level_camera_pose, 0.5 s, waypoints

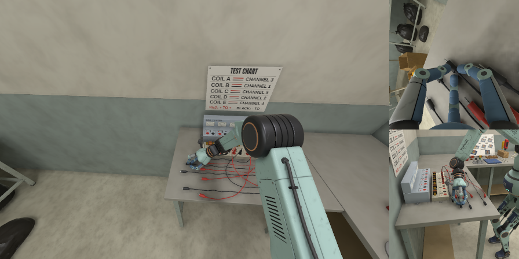R -21 672 458, -67 74 6, 74 67 -7, 15, tips 0 -16 146, 13 8 146, -13 8 147. Base. Camera 691, 0 66 75, 100 0 0
R495668365433574506574567493015t500500500i500500500m500500500 B500500500

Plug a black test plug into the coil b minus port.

R494669365433574506573567493000t500501501i487492493m513493493
